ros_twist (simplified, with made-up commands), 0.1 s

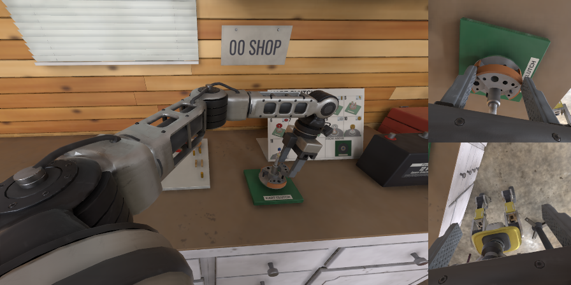R 326 -104 433, 0 0 -100, 0 -100 0, 110. L 535 222 96, -14 10 -98, -59 -81 0, 62. Base. Head 50 33. Camera 97 68 445, 54 64 -54, 77 -64 0

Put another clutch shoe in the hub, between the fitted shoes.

right_twist: {linear: {x: 0.000, y: 0.000, z: 0.000}, angular: {x: 0.00, y: 0.00, z: 0.00}}
right_gripper: {position: 0.110}
left_twist: {linear: {x: -0.007, y: 0.006, z: -0.016}, angular: {x: 0.00, y: 0.00, z: 0.00}}
left_gripper: {position: 0.052}
cmd_vel: {linear: {x: 0.000, y: 0.000}, angular: {z: 0.00}}
head: {pan: 0.00, tilt: 0.00}
